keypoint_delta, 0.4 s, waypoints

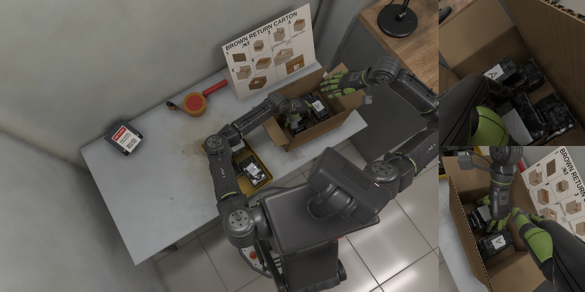R 401 1153 518, 25 96 -13, -84 29 46, 28, tips 55 104 74, 27 141 100, 5 153 102, -17 145 97, -40 123 85. L 255 1378 525, 5 99 -13, -90 -1 -44, 93, tips 15 8 124, 20 -99 126, 4 -101 125, -13 -101 122, -28 -101 104. Base. Camera 1482, -6 96 28, 100 6 0

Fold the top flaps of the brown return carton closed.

R500500500504499498496501502i500503496m500500500r499500500l500501499 L500401501504500502496500498t500500500i500497499m500500499r500500500l500499500 B500500500
